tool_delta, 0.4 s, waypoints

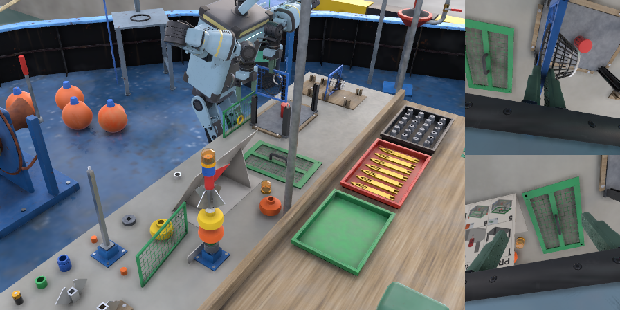R 63 951 1844, 0 100 0, 58 0 81, 110. L 199 941 2074, 2 100 0, 59 -1 81, 7. Base. Camera 1300, 0 58 82, 100 0 0

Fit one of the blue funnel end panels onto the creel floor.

R500500500 L505500519501498500493 B500500500
